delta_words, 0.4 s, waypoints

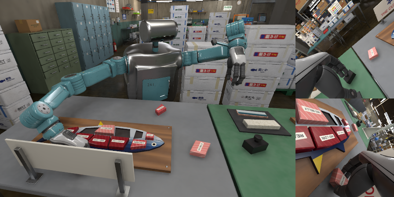R -254 461 366, 0 97 -24, 100 0 1, 30, tips 15 22 125, 21 66 126, 4 67 126. L 367 250 624, 0 100 -1, 5 1 100, 45, tips 15 -16 124, 21 -77 126, 4 -77 126. Base. Camera 492, -1 48 88, 100 2 0

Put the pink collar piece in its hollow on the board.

R right 15 up 46 away 12 cw 15 close 15t500507499i500496499m501498499 L right 0t500500500i500500500m500500500 B500500500
